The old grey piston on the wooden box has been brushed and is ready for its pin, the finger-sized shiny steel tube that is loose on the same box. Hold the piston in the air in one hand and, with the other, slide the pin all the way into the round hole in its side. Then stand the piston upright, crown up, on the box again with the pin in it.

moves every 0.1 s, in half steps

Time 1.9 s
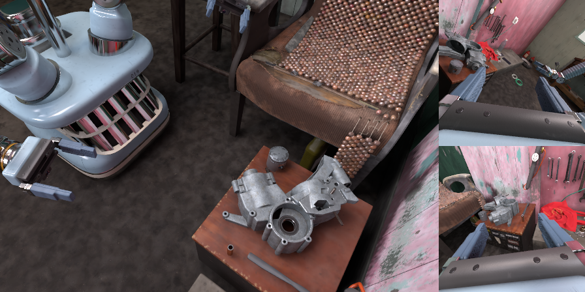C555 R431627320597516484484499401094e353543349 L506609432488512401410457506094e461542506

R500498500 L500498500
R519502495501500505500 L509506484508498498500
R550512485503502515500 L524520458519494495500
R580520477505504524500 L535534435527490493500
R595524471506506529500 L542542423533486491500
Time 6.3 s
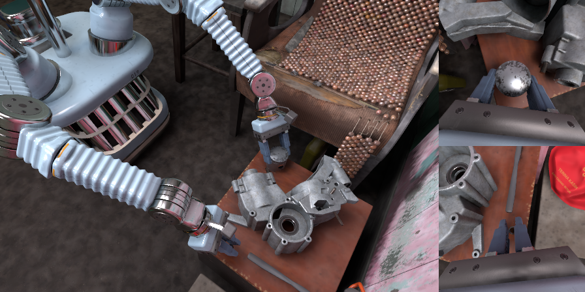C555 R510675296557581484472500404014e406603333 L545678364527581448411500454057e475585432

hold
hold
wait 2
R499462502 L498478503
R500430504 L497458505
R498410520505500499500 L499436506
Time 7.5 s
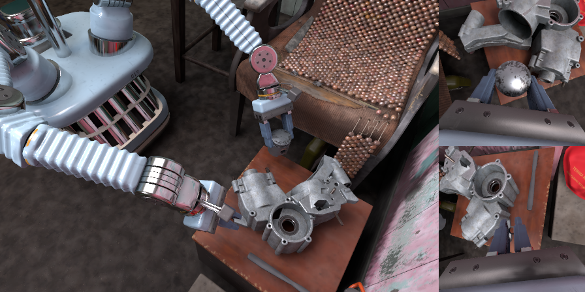C555 R510655307560580502472524407014e400594331 L543658366526581447410500456057e469571435

R500460560542500492500 L483454502496524500500
R501460563542500492500 L484458500496526500500
R503462559542500492500 L482462499494526499500
R507464557542500492500 L481464501495526501500
R510468554539500492500 L480462502495526501500
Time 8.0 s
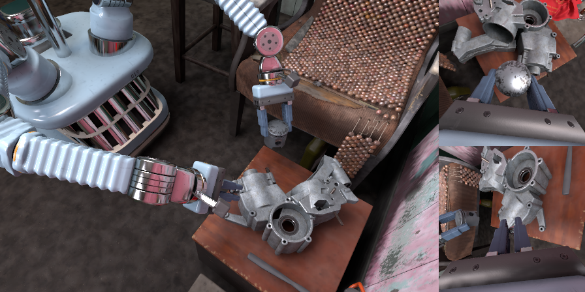C555 R511646321566570529474557422014e396597328 L539649366514579440403499476057e472566442

R513470554539500492500e503544495 L479462500496526500500
R515474550542500492500e509558496 L479462500494526499500
R518478545542500492500e511564501 L479464500496524500500
R521480544542500492500e516564504 L483468502496522500500
R523480545540500491500e522564510 L486472501497518501500
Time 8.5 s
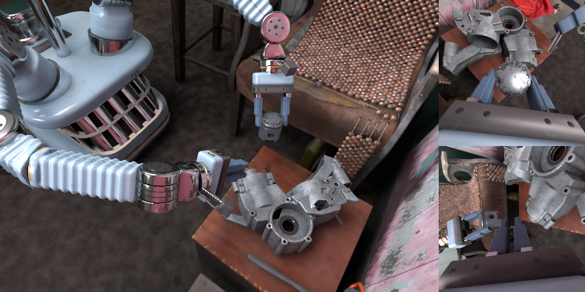C555 R515641333570551550479581446014e398609327 L534641366501577436400499497057e473564446

R523482541540502491500e518564513 L490482501497510501500
R523482541539502492500e521560516
R520484537536500493500e520558521
R518484533532500493500e520552521
R511490520521500496500
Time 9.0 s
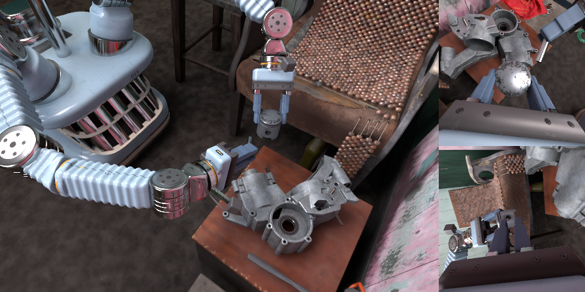C555 R521637343573529562484595475014e402623331 L533639366498576435400498501057e473564447

hold
hold
hold
R500496504 L482496503
R500498509 L466496508
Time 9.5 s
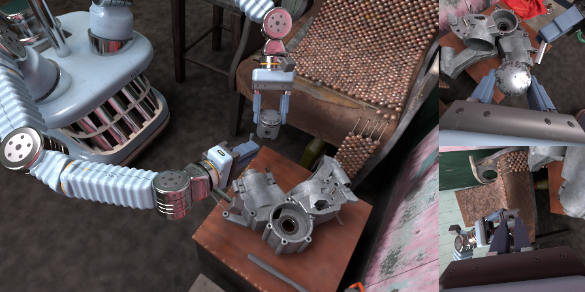C555 R522637344573526563485596478014e403624332 L533639366498576435400498501057e473563447

R500498512 L456494509
R501500514 L459494511
R501500514 L470494508
R501500514 L481494505
R502500513 L490496501
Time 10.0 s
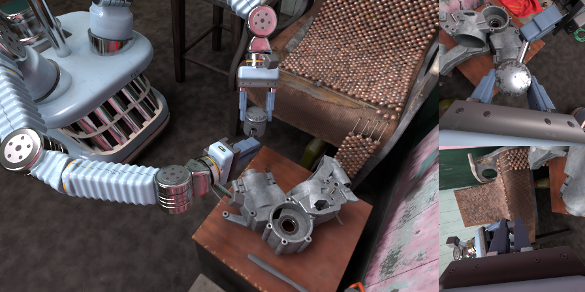C555 R522638347573526563485596478014e402625332 L524639368498576435400498501057e469557450

R502500513
R501498510
R500498509 L499496502
R500496507
R499494506
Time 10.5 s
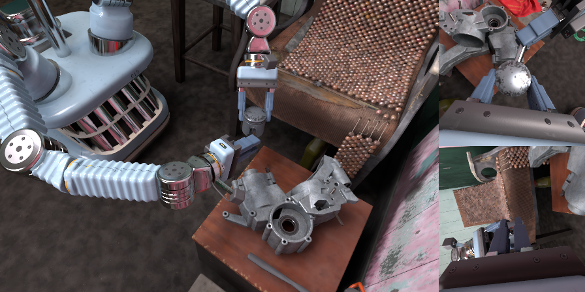C555 R523638349573526563484596478014e402626332 L524639368498576435400498501057e469556450

R500494504501500498500
R498496503504500498500
R500500504511500497500
R500502504515500497500
R499502502
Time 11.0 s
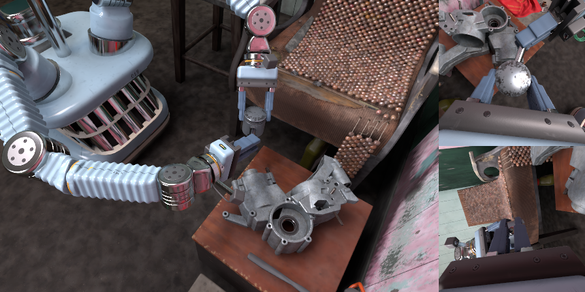C555 R523639350574521564486598484014e402628332 L524639368498576435400498501057e469556450

hold
hold
hold
R501500510505500499500
R503504518510500499500
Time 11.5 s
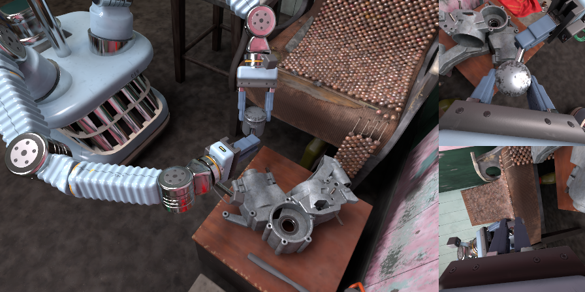C555 R523639351574518565487598488014e402630333 L524639368498576435400498501057e469556450

R505506531510500499500
R505502535505500499500
R504502532
R503500523
R502498513503500499500
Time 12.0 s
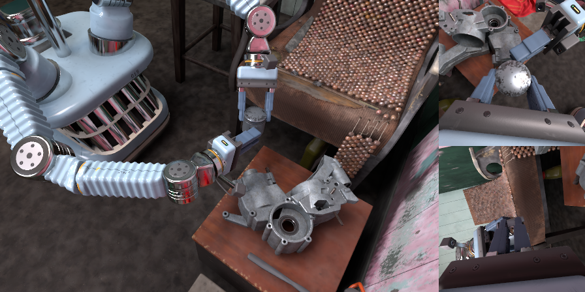C555 R524641357574515566487599491014e402633334 L524639368498576435400498501057e469556450

R500498509505500499500
R499496506505500499500
R500496507505500499500
hold
hold
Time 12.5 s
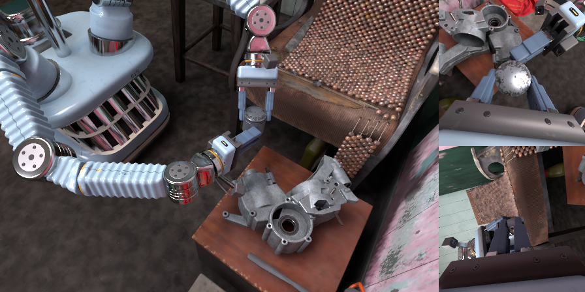C555 R524641358574512566488599495014e402635334 L524639368498576435400498501057e469556450

R500496504
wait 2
R499496502498498499500
R500496500496496500500
R500496500495494501500
R501496503498492503500
R501498503504494500500
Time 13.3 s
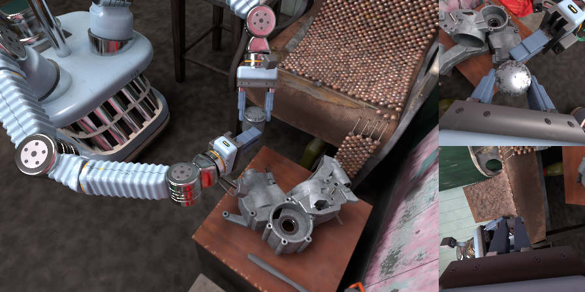C555 R525641358571514569487599493014e404633335 L524639368498576435400498501057e469556450

R501498503510498499500
R499498502511506497500
R497496501506512497500
R496496500498514499500
R496494500495512501500
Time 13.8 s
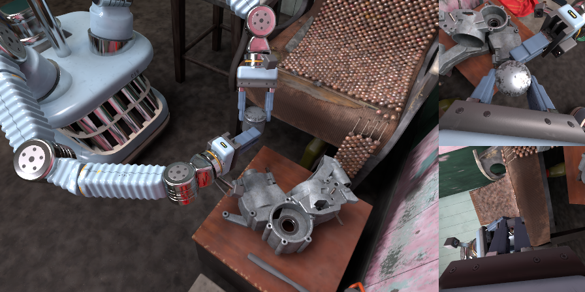C555 R524641358576510564488599498014e402636335 L524639368498576435400498501057e469556450

R497494501490506501500
R500494500489500503500
R501496503495494501500
R501496505502492501500
R500498504504492500500
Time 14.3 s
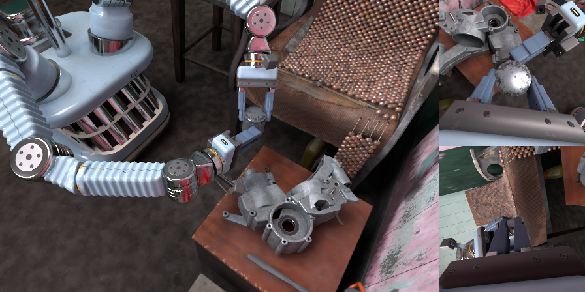C555 R524641358575514565487599494014e402634334 L524639368498576435400498501057e469556450

R500496504503496499500
hold
hold
R498496503500500500514
hold
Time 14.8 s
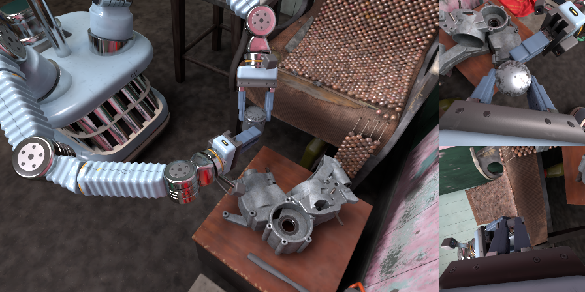C555 R524641358574513566487599494020e402634334 L524639368498576435400498501057e469556450

hold
R501498503
hold
R498496496
R497496489
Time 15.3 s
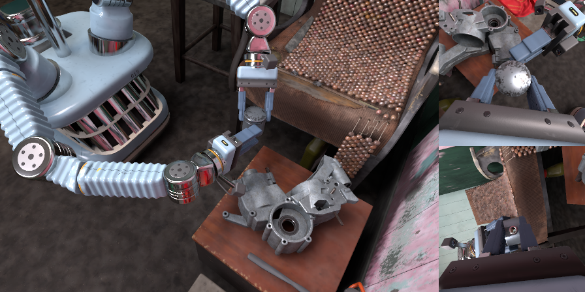C555 R524641358574513566487599494028e402634334 L524639368498576435400498501057e469556450

R496500484
R495506485
R493514489
R492520493
R495518497
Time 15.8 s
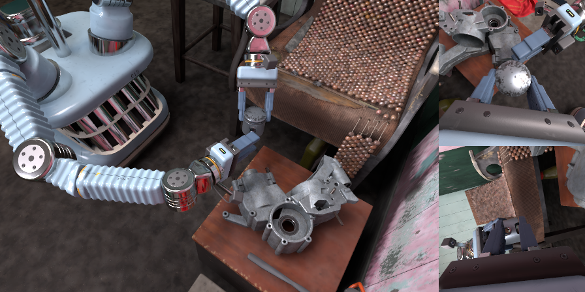C555 R523644355574513566487599494028e402636334 L524639368498576435400498501057e469556450

R498510503
R500502512
R502500517
R501498514
hold
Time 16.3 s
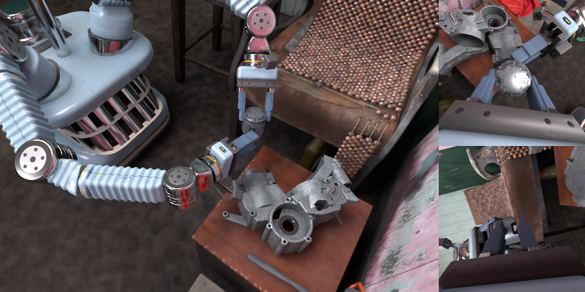C555 R523646357574513566487599494028e402637335 L524639368498576435400498501057e469556450

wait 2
R501498505
R501498510
R502500513
hold
R500498504
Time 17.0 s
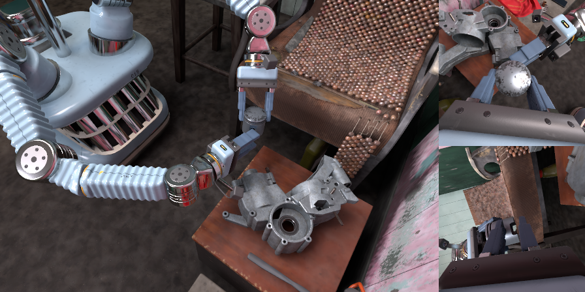C555 R524646359574513566487599494028e402638335 L524639368498576435400498501057e469556450

hold
R499496502
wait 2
R498494487 L500496504
R493492473498500499500 L504498509500498500500
R480488454496498500500 L518512505502488501500
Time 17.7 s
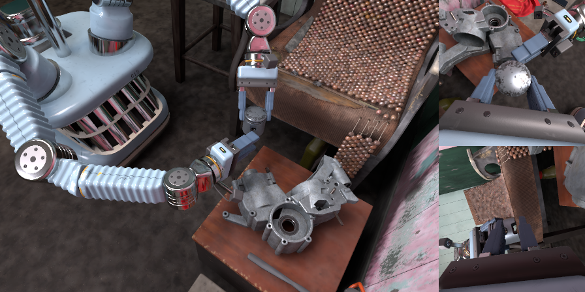C555 R523646356574513566488599494028e402637335 L524639369499576435400498500057e469556450

R471488446492498502500 L535526499504476500500
R470490455480498502500 L547540495505466499500
R474494473468498503540 L554546494505462499500
R476494486461496503540 L555550497507458500500
R474494485461496503540 L553552496507458500500
